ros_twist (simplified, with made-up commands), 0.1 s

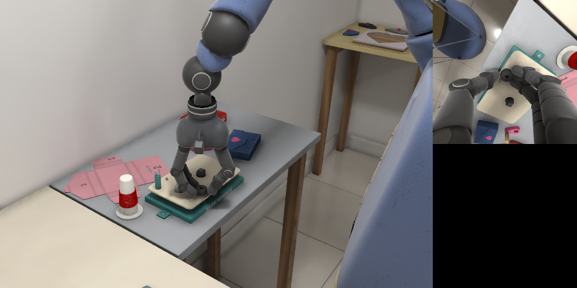R 496 133 63, 0 0 -100, 89 46 0, 20, tips 0 -21 177, 15 22 178, -15 21 179. Camera -22 822 653, 50 -71 -49, -82 -58 1

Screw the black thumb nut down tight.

twist: {linear: {x: -0.005, y: 0.001, z: 0.001}, angular: {x: 0.01, y: 0.00, z: -0.22}}
gripper: {position: 0.017}
thumb: {thumb_x: 0.000, thumb_y: 0.000, thumb_z: 0.000}
index: {index_x: 0.000, index_y: -0.015, index_z: 0.000}
middle: {middle_x: 0.000, middle_y: -0.021, middle_z: 0.000}
